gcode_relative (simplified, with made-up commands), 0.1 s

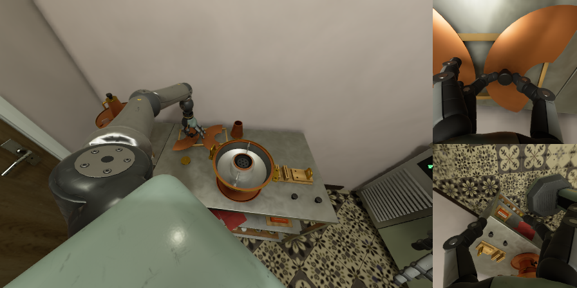R 507 -336 216, 0 0 -100, -99 16 0, 66, tips 0 -42 145, 23 103 129, 0 41 147, -23 102 130. L 499 638 48, -1 1 -100, -66 75 1, 20, tips 0 20 144, 23 -80 144, 0 -18 145, -23 -85 142. Base. Head 43 49. Camera 112 54 729, 48 45 -75, 68 -73 0

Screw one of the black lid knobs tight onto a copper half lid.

T1 G91 G1 X0.0 Y0.0 Z0.0 A0.0 B0.0 C0.0 S66.9
T2 G91 G1 X0.0 Y0.0 Z0.0 A0.0 B0.3 C-11.3 S6.0
T2 M100 (index) 0.0 4.2 1.1
T2 M100 (ring) 0.0 3.6 2.0
